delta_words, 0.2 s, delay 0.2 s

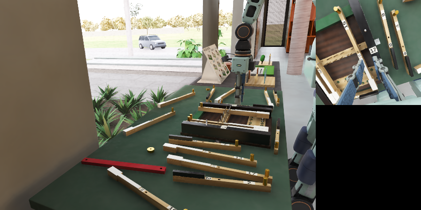R 340 322 977, -2 100 0, 54 1 84, 28. Base. Camera 405, -2 32 95, 100 5 0

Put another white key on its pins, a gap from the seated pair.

R right 8 away 99 cw 30 B500500500
